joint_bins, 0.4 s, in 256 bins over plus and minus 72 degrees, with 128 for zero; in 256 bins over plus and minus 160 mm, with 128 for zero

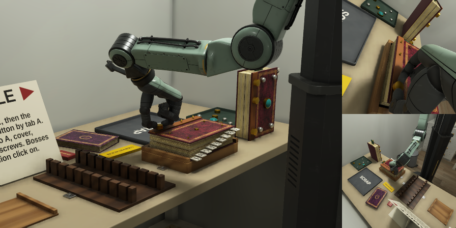R joints -54 15 76 -33 -107 114, 430 289 90, 1 1 -100, 42 -91 0, 6, tips 22 38 128, 24 73 131, 8 54 76, -13 52 67. Torso joints 825. Base. Camera -1068 545 535, 95 -18 -26, -18 -98 1

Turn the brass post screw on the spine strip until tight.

130 134 119 134 122 146 0 128 128 128 128 128 128 128 128 128 128 128 128 128 128 128 128
